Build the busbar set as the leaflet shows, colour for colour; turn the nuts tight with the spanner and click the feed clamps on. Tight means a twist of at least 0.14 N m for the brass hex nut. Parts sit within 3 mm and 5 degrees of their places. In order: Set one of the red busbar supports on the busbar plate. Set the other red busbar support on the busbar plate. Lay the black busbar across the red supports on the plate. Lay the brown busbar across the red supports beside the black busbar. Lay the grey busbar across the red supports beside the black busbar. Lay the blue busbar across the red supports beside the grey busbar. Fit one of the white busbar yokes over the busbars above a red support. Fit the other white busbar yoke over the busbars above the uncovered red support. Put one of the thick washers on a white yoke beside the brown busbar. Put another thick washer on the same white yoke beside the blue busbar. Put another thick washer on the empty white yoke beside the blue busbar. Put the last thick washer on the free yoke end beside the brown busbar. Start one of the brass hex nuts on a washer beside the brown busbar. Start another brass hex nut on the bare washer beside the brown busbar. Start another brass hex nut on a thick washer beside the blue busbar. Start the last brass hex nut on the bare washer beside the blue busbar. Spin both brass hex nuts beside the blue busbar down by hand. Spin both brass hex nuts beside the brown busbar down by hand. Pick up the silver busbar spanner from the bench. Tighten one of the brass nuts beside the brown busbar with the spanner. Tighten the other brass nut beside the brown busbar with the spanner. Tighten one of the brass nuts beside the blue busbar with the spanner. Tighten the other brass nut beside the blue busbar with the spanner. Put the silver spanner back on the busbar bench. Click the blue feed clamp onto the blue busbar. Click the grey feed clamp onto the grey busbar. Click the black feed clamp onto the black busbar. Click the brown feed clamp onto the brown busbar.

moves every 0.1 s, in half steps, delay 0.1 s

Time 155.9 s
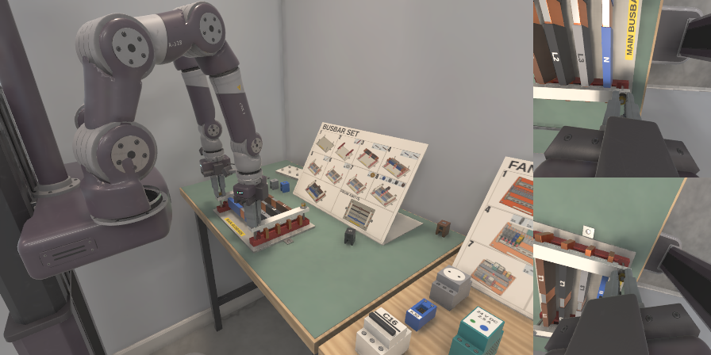C522 R484604427500600500431500428012e466482407 L452605479501600499402501479012e434480472

R498500499502614501500 L498498499501602498500
R498500499500616500500 L498498499501602498500
R498498499500614500500 L498498499503600500500
R498498499502606501500 L498498499503594500500
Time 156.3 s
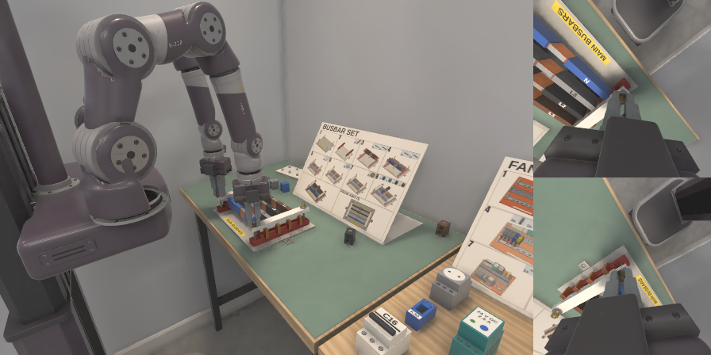C522 R484604427500600499400500508012e466482407 L452605479500600499415501553012e434480472

R498498499502566501500 L498498499500560500500
R500498497500522500500 L498498499500520500500
hold
hold
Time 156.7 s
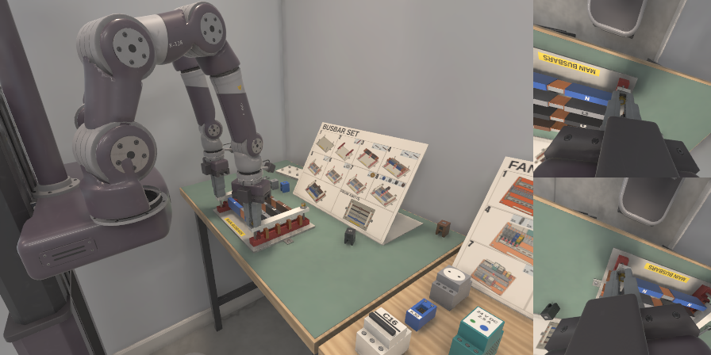C522 R484604427500600500411500546012e467482407 L452605479500600499440501580012e433480472

R498498499500500500510 L498498499500500500510
R498498499500500500509 L498498499500500500509
hold
hold
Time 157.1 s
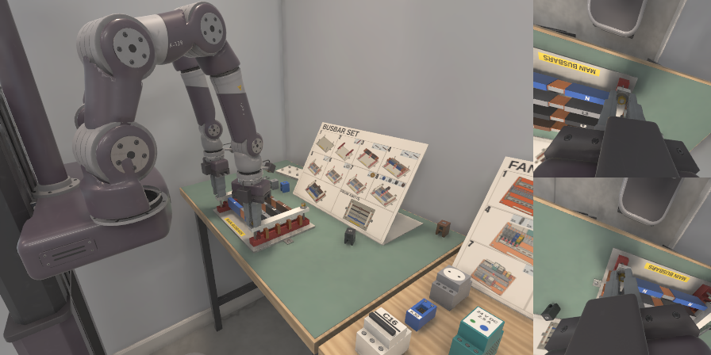C522 R484604427500600500412500547014e467482407 L452605479500600499440501580021e433480472

hold
hold
R500500497500492500500 L498498499500492500500
R500500497500450500500 L498498499500452500500
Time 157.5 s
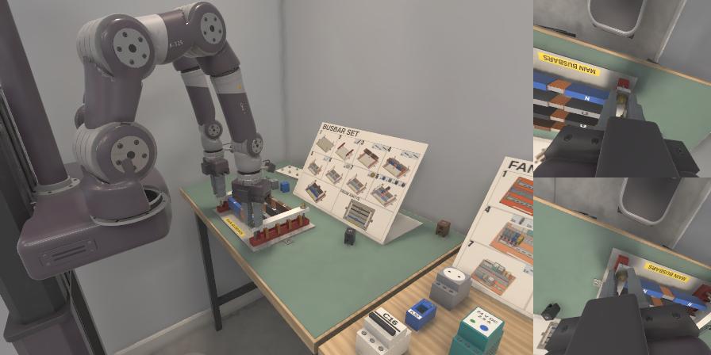C522 R484604427500600500408500539021e467482407 L452605479500600499434501575021e433480472

R498498499500408500500 L498498499500408500500
R498498499500392500500 L498498499500390500500
R498498499501388498500 L500498500498388499500
R498498499501386498500 L500498500498388499500
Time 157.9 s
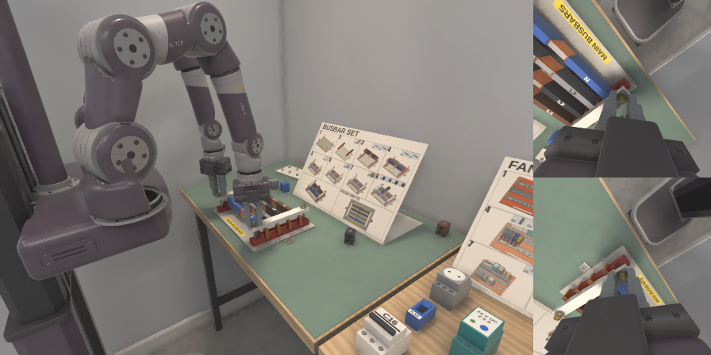C522 R484604427500600500409500458021e467482407 L453605480501600499400501502021e434480472

R498498499498386499500 L498498499500388500500
R498498499498388499500 L498498499500388500500
R498498499500388500500 L498500499498386499500
R498498499500386500500 L498498499498386499500
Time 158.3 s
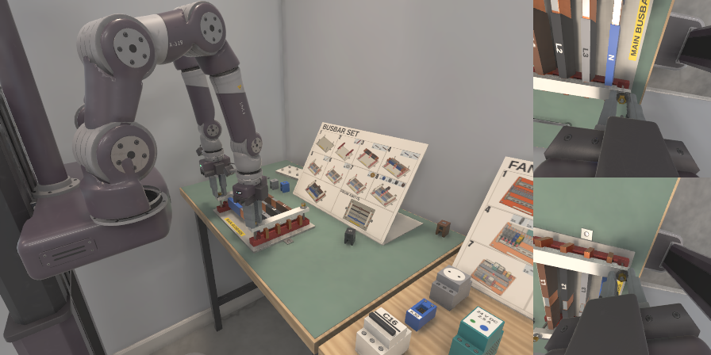C522 R484604427500600500462500407021e466482407 L453605480502600500426501432021e435480472

R500500500500386500500 L498498499498386499500
R500500500500386500500 L498498499498386499500
R498498499501388498500 L498498499497386500500
R498496499500386497500 L498500499497386500500
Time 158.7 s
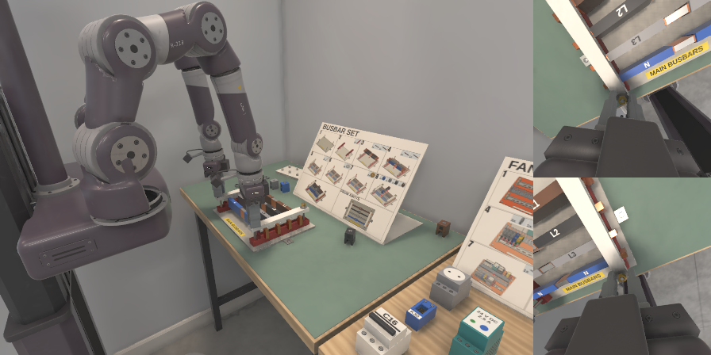C522 R484604427500600501547500412021e467482407 L453605480501600500505500400021e435479472

R498498499498386499500 L498498499500386500500
R498498499498386499500 L498498499500386500500
R498498499500386500500 L498498499498386499500
R498498499500386500500 L498498499498386499500
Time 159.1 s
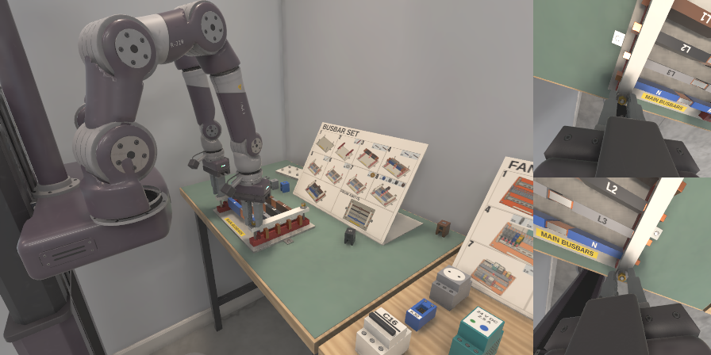C522 R484604427500600501600500491021e467482408 L452605480500600501586500449021e435480472

R498498499498388499500 L498498499498388499500
R498498499498386499500 L500498497498388499500
R498498499500386500500 L498498499498386499500
R498500499501388498500 L498498499498386499500
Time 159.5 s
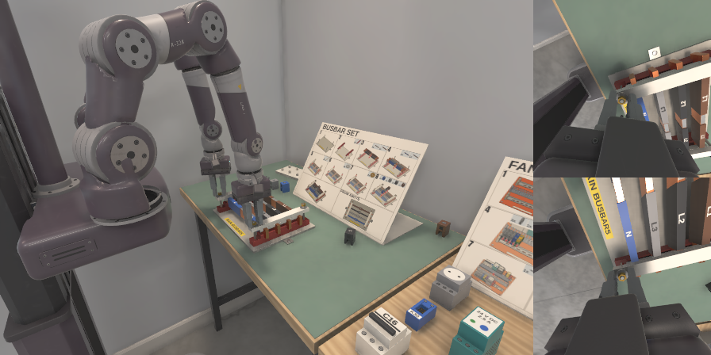C522 R484604427500600500571500570021e467482408 L452605480500600500595500533021e435480472

R498500499501388498500 L498498499500388500500
R497498498500386500500 L498498499500386500500
R498498499498394499500 L500498497498394499500
R498498499501434498500 L498498499498436499500
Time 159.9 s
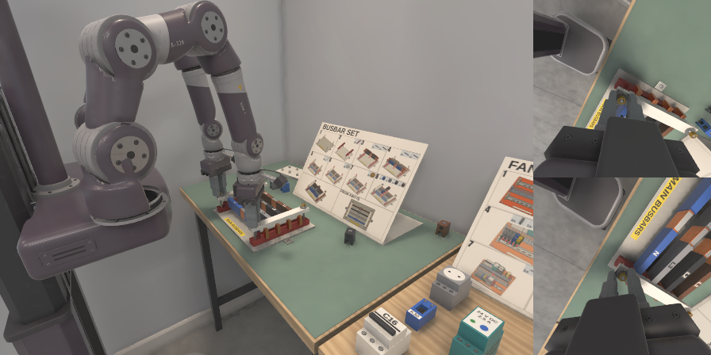C522 R484604427499600500506500600021e467482408 L453605480499600500548500588021e434480472

R498498499500476500486 L498500499500478500486
hold
R500498497500502500500 L498498499
hold
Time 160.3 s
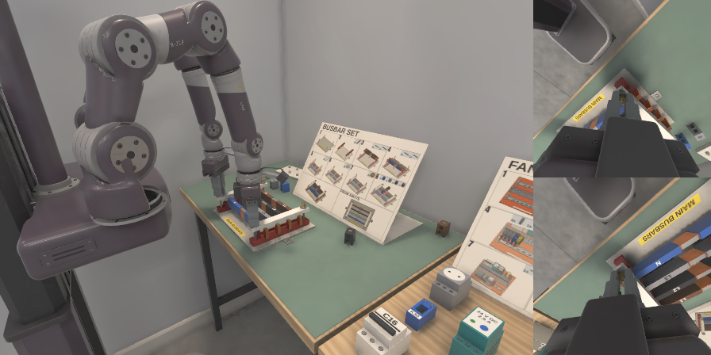C522 R484604427499600500495500600012e467482407 L452605480499600500539501592012e434480472

R500498497500508500500 L498498499500508500500
R500498497500548500500 L498498499500548500500
R500498497500592500500 L498498499503592500500
R500498497500612500500 L498498499503610500500
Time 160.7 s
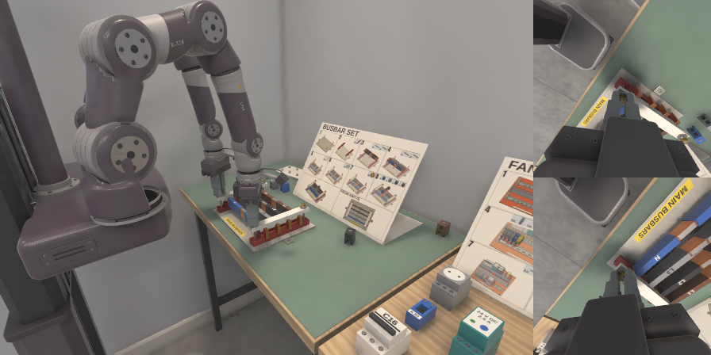C522 R484604427499600500531500595012e467482408 L452605480500600500570500572012e434480472

R500498497500616500500 L498498499502612501500
R500498497500614500500 L498498499502612501500
R500498497500614500500 L498498499502614501500
R500498497502614501500 L498498499502612501500
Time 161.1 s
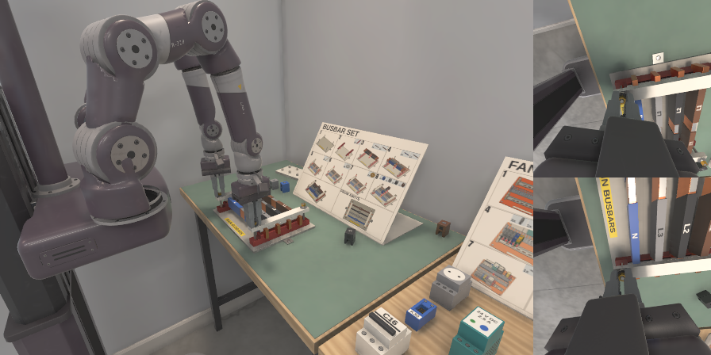C522 R484604427500600500596500528012e467482408 L453605480500600501599500483012e435480472

R500498497502616501500 L498498499503614500500
R500498497500616500500 L498500499503616500500
R500498497500616500500 L498500499502614501500
R500498497500616500500 L498500499502614501500
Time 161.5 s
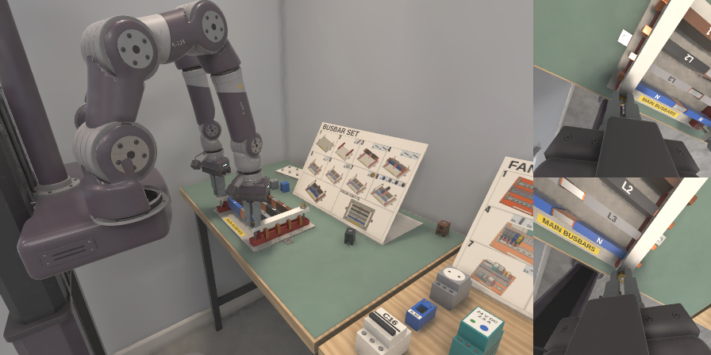C522 R484604427500600500588500452012e467482408 L453605480501600501559500419012e436479472

R500498497500614500500 L498500499502614501500
R500498497502614501500 L498500499503614500500
R500500497502614501500 L498500499503614500500
R500500497500612500500 L498500499503612500500
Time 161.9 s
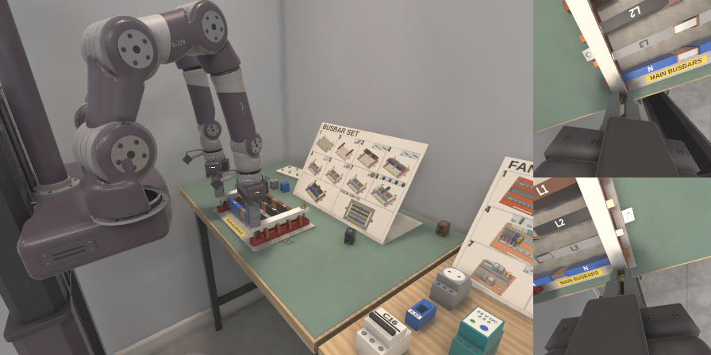C522 R484604427501600500509500400012e467482408 L453605479502600499465500406012e436479473

R500500497500612500500 L498500499503612500500
R500498497502612501500 L498500499504614501500
R500498497502614501500 L498498499503616500500
R500498497500614500500 L498498499503612500500
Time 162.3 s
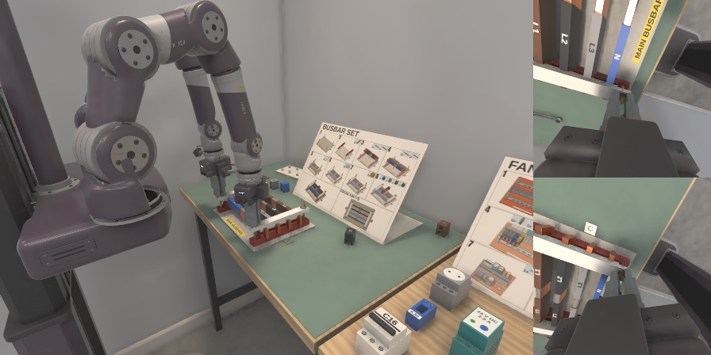C522 R484604427500600500438500422012e467482408 L453605479501600499410500457012e435480473

R500498497500614500500 L498498499503612500500
R500498497500614500500 L498498499503614500500
R500498497500612500500 L498498499503614500500
R500498497500614500500 L498498499501614498500
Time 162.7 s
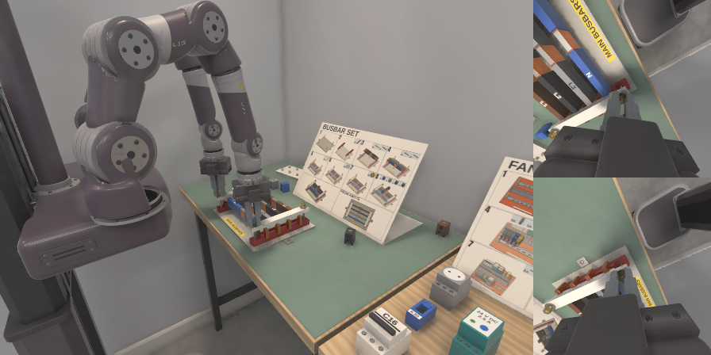C522 R484604427500600500400500497012e467482408 L452605479500600499409500541012e435480472

R500498497500604500500 L498498499501604498500
R500498497500564500500 L498498499501566498500
R500498497500522500500
hold
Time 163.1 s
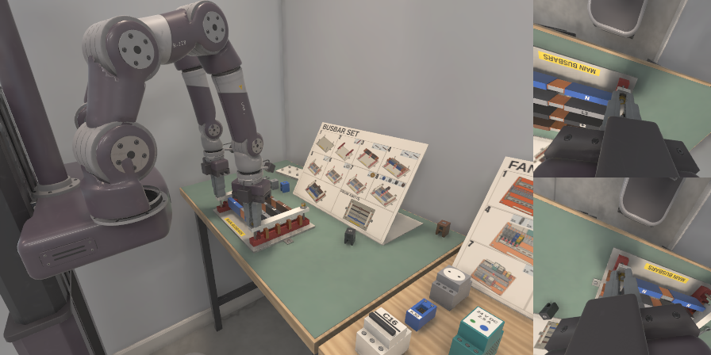C522 R484604427499600500411500547012e468482408 L452605479500600499440501580012e434480472

hold
R500498497500500500510 L498498499500500500510
R500498497500500500509 L498498499500500500509
hold
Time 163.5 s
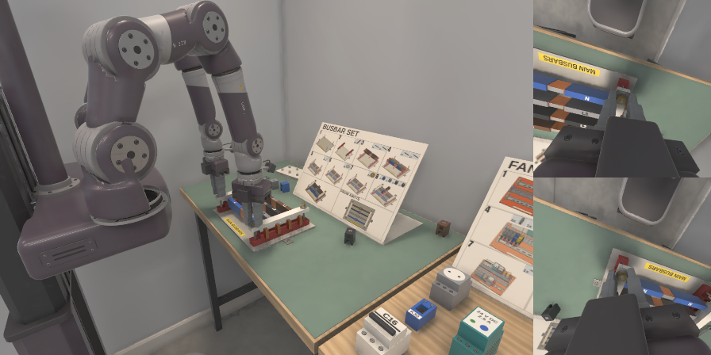C522 R484604427499600500412499547021e468482408 L452605479500600499440501580021e434480472

hold
R497500500501472498500 L498500499500474500500
R497500500501426498500 L498500499500428500500
R498498499498396499500 L500498500500396500500
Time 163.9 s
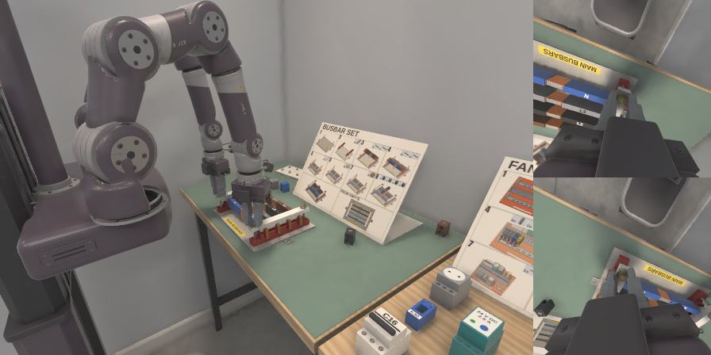C522 R484604427500600500401500511021e467482408 L452605479500600499415501553021e435480473

R500498497498388499500 L500498500500386500500
R498498499500388500500 L497498498498386499500
R498498499500386500500 L498498499498386499500
R498498499500386500500 L500498500500386500500
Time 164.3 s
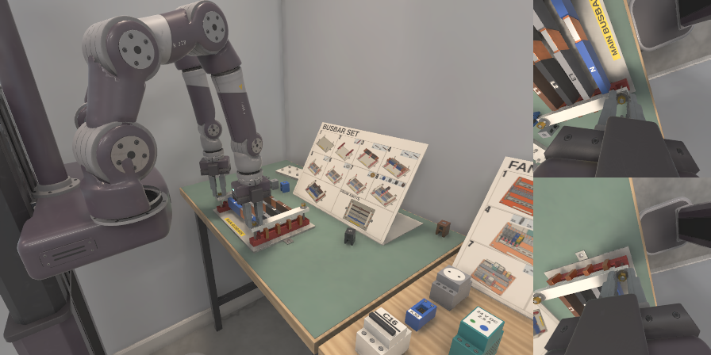C522 R484604427500600500420500440021e467482408 L453605480501600499402501480021e435480473

R498498499500386500500 L498498499499386502500
R498498499498386499500 L498498499498388499500
R498498499498386499500 L498500499498388499500
R498498499500386500500 L498500499498386499500
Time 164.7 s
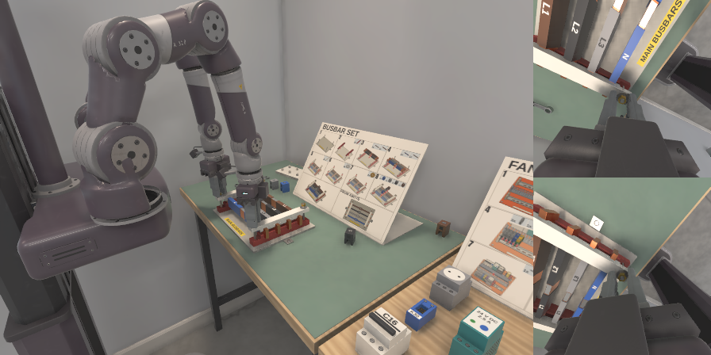C522 R484604427501600500506500400021e467482409 L453605480502600500462501408021e436479473

R498498499500386500500 L498498499500386500500
R498500499500386500500 L497498498499386502500
R498500499500388500500 L498498499498386499500
R500498497501386498500 L498498499498386499500
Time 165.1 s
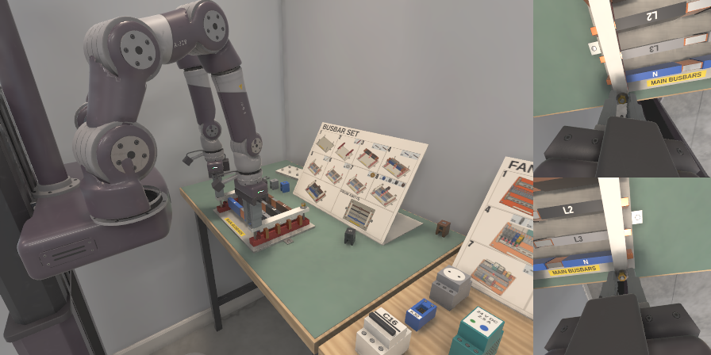C522 R484604427500600500580500440021e468481409 L452605480501600501547500412021e437479473

R498498499500386497500 L498498499498386499500
R498498499498388499500 L498498499498386499500
R498498499498388499500 L498498499498388499500
R498498499500388500500 L498498499500388500500
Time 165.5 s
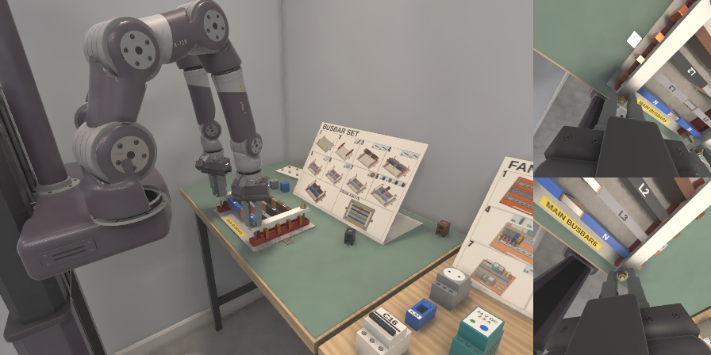C522 R484604427500600501599500512021e468481409 L452605480500600501595500468021e437479473

R498498499500386500500 L498498499500386500500
R498498499500386500500 L500498497498386499500
R498498499500386497500 L497498498498386499500
R498498499500388497500 L498498499498388499500
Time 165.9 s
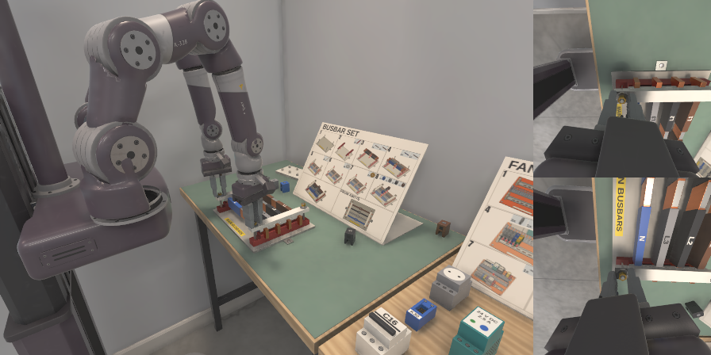C522 R484604427500600500554500584021e468481408 L452605480499600500585500553021e436479472

R498498499500388500500 L498498499498388499500
R500500500500412500500 L498498499500412500500
R498500499500458500500 L498500499500460500500
R498498499500490500486 L498500499500492500486
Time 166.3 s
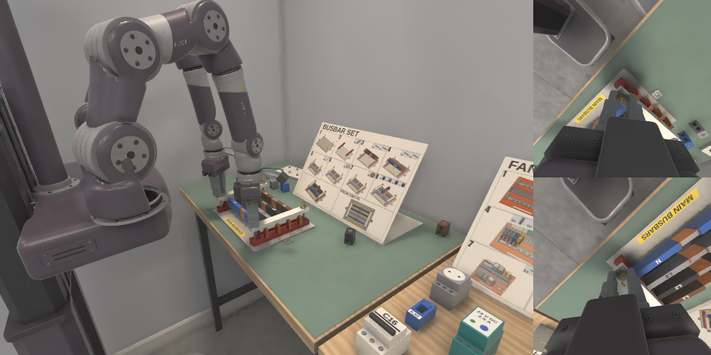C522 R484604427499600500495500600021e468481409 L452605480499600500539500592021e436479473

L498498499500500500500
hold
hold
R500498497500526500500 L498498499500526500500
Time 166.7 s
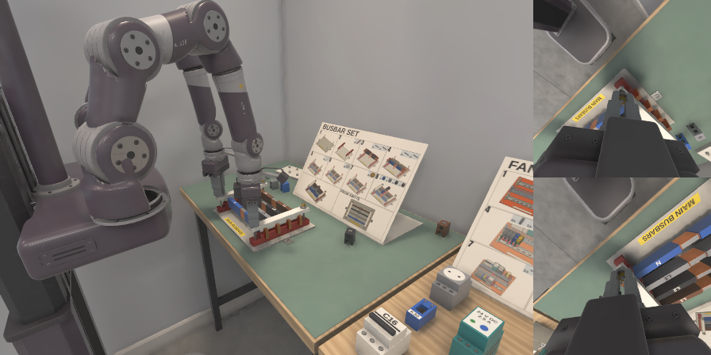C522 R484604427499600500495500600012e468481409 L452605480499600500539501592012e436480473

R500498497500572500500 L498498499501572498500
R498498499500604500500 L498498499503604500500
R498498499500614500500 L498498499502612501500
R498498499502614501500 L498498499502612501500
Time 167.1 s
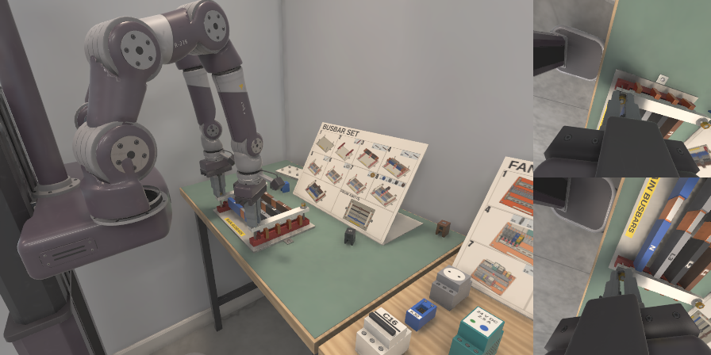C522 R484604427500600500561500579012e468481409 L452605480500600501589500546012e436479472

R498498499502612501500 L498498499502612501500
R500498497500614500500 L498498499502616501500
R500498497500614500500 L498498499502614501500
R500498497500612500500 L498498499502612501500
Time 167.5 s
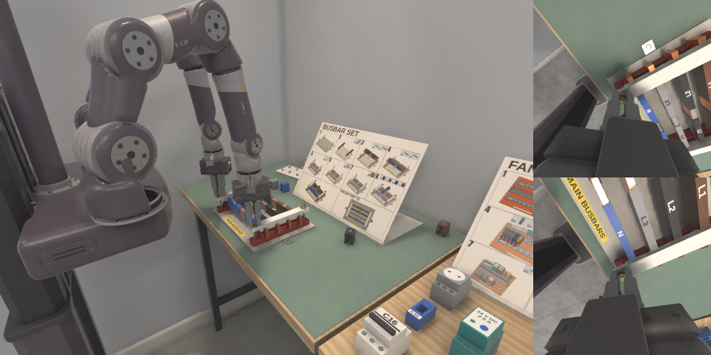C522 R484604427500600500600500504012e468481409 L453605480501600501592500461012e437479473

R500498497502612501500 L498498499502612501500
R500498497502614501500 L498498499502614501500
R500498497500614500500 L498498499503614500500
R500498497500614500500 L498498499503614500500
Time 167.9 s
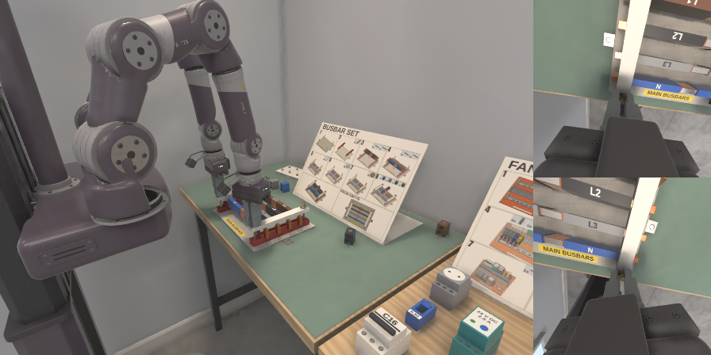C522 R484604427501600500568500427012e468481409 L453605480501600500530500405012e438479473

R500498497500614500500e498502496 L498498499503614500500
R500498497502612501500 L498498499503614500500
R500498497502612501500 L498498499503614500500
R500498497500614500500 L498498499503614500500
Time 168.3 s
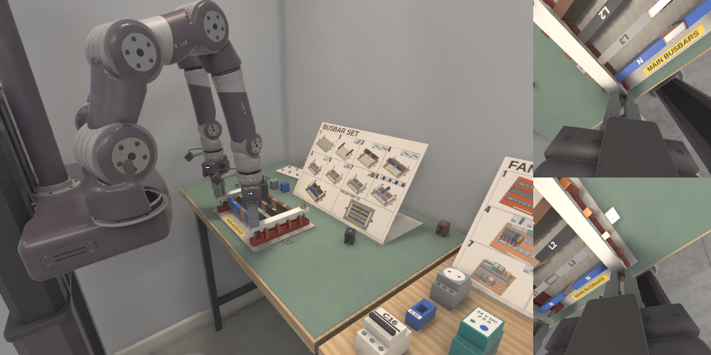C522 R484604427500600500477500403012e468481409 L453605479501600499437500422012e437479473

R500498497500614500500 L498498499503614500500
R500498497500612500500 L497498500503612500500
R500498497500612500500 L498498499504614498500
R500498497502612501500 L498498499504612498500
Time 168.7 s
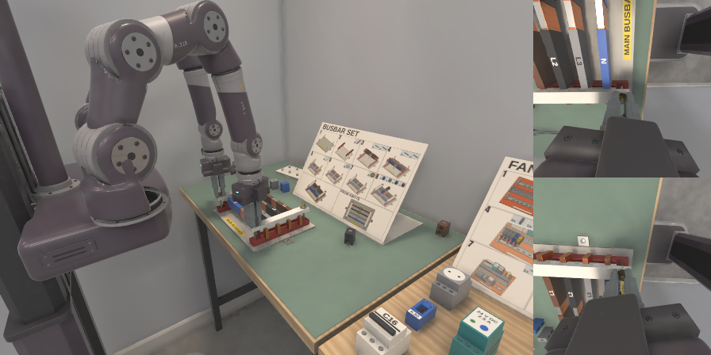C522 R484604427500600499411500455012e468482409 L452605479501600499400501498012e436480473

R500498497502614501500 L498498499503612500500
R500498497500614500500 L498498499503614500500
R500498497500614500500 L498498499503614500500
R500498497500586500500 L498498499501586498500
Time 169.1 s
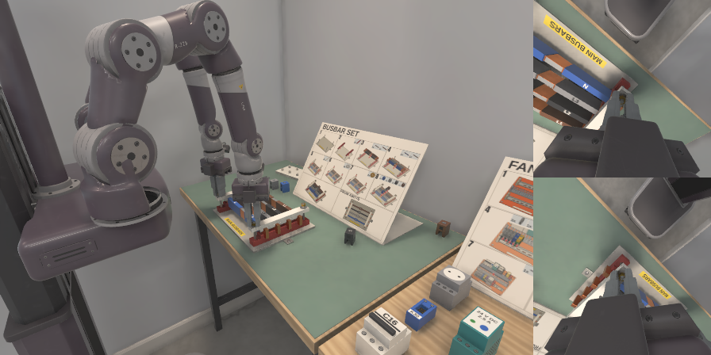C522 R484604427500600500405500530012e468482409 L452605479500600499427501568012e436480473

R500498497500540500500 L500498500500540500500
R500498497500510500500 L500498500500510500500
hold
hold
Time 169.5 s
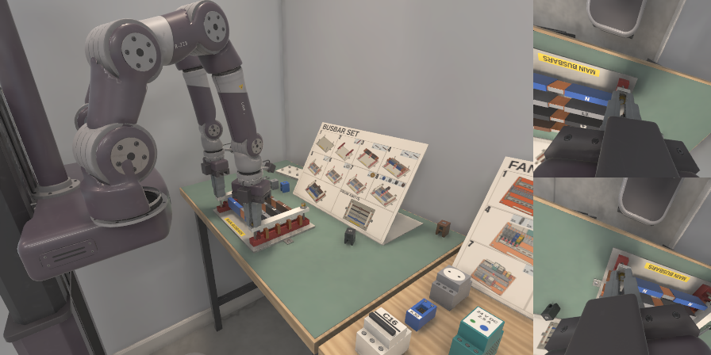C522 R484604427500600500412500547012e468482409 L452605479500600499441501580012e435480473

hold
R500498497500498500510 L500498500501498498510
R500498497500498500509 L500498500501498498509
L498498499
hold
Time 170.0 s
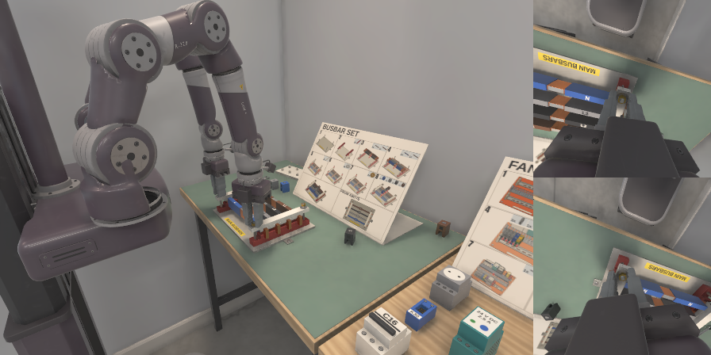C522 R485604427500600500411500546021e468482409 L453605480500600499440501580021e435480473

R497498498500474500500 L497498498500474500500
R497498498500428500500 L498498499500428500500
R498498499498396499500 L498498499498396499500
R498498499498386499500 L498498499498386499500
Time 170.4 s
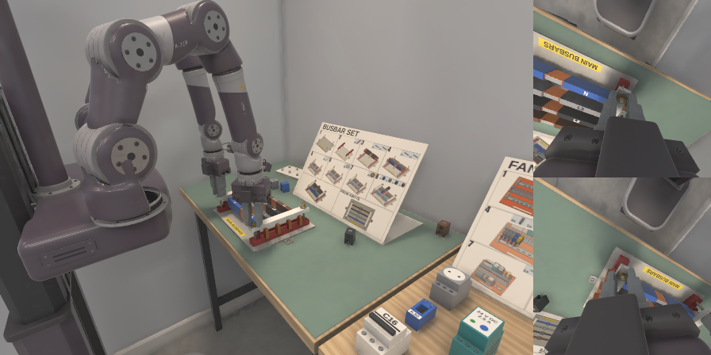C522 R484604427500600500401500512021e468482409 L452605479501600500415501553021e435480473

R498498499500388500500 L500498500497388500500
R498498499500388500500 L498498499497388500500
R498500499500386500500 L497500498500386500500
R498500499500386500500 L498498499500388500500
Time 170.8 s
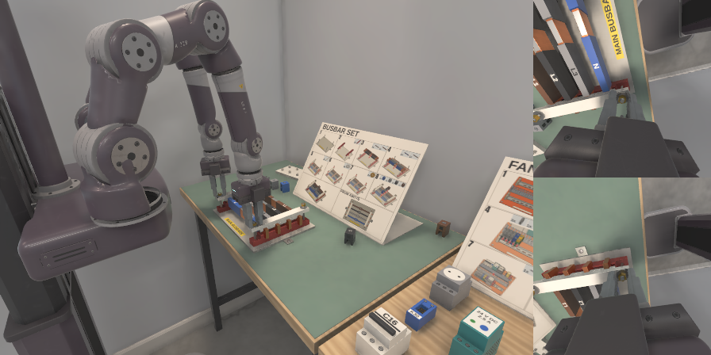C522 R484604427500600499427500432021e468481409 L452605480501600499405501470021e436479473

R498498499500386500500 L498498499498386499500
R500498500500386500500 L500498500498386499500
R500498500501388498500 L498498499498386499500
R500498500501388498500 L498500499498386499500
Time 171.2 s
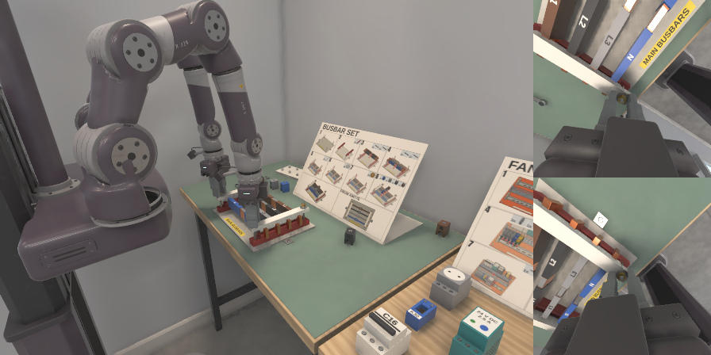C522 R484604427500600500516500401021e468481409 L453605480502600500472501404021e437479473

R498498499498386499500 L498498499497386500500
R498498499498386499500 L498498499499386502500
R498498499500388500500 L498498499500388500500
R498498499500386500500 L498498499498386499500
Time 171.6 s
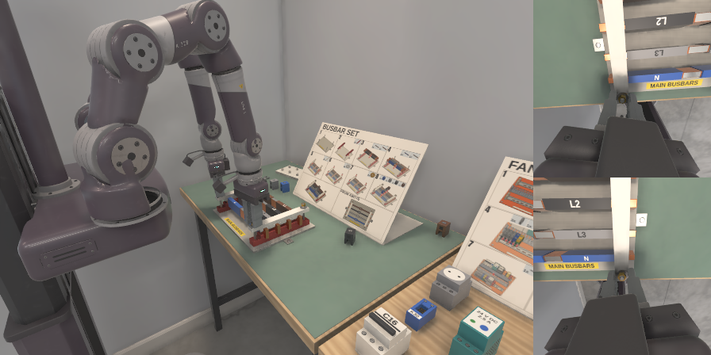C522 R484604427500600501586500449021e468481409 L452605480501600501555501417021e438479473

R497498498498386499500 L498498499498384499500
R497498498498386499500 L498498499500386500500
R498498499500388500500 L498498499500388500500
R498498499500388500500 L498498499498388499500
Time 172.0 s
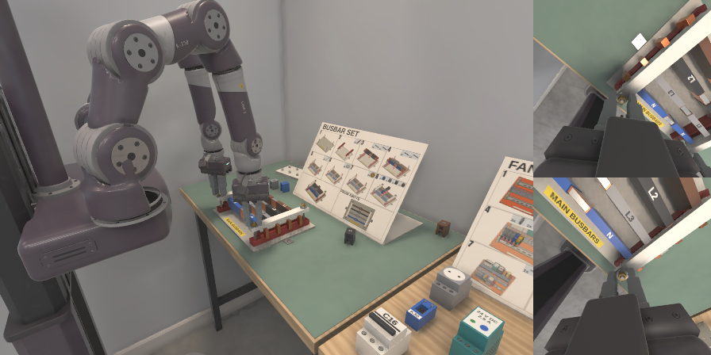C522 R484604427500600500594500533021e468481409 L452605480500600501599501489021e437479473

R498498499501386498500 L500498497498386499500
R498498499501384498500 L497498498498386499500
R498498499498386499500 L497500498498386499500
R498498499498388499500 L498500499498386499500
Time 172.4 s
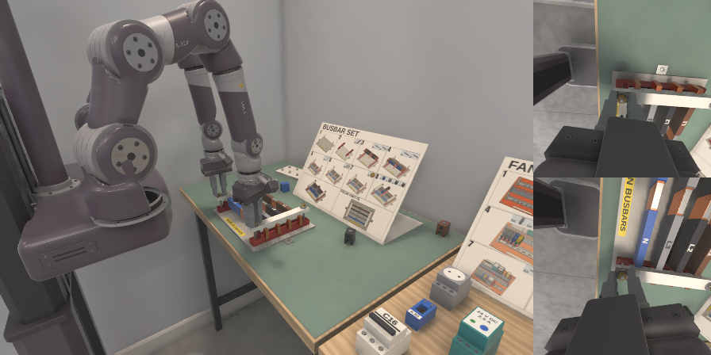C522 R484604427500600500535500594021e468481409 L452605479500600500572500570021e437479473

R500500500501412498500 L500498500500414500500
R500500500501458498500 L498498499500460500500
R498498499500490500486 L500498497500490500486
L498498499
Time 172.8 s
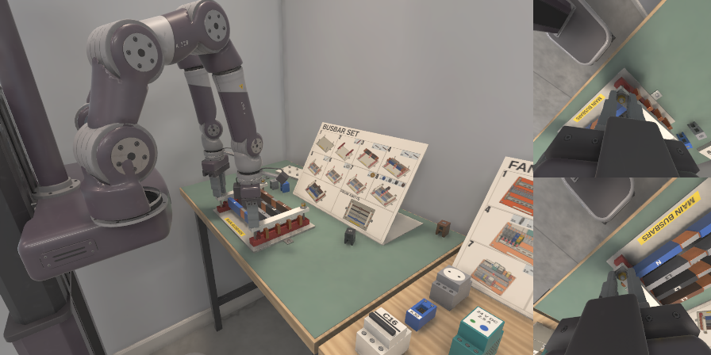C522 R484604427500600500495500600018e468481409 L452605480499600500539501592021e437479473

hold
hold
R500498497500526500500 L498498499500526500500
R500498497502572501500 L498498499501572498500
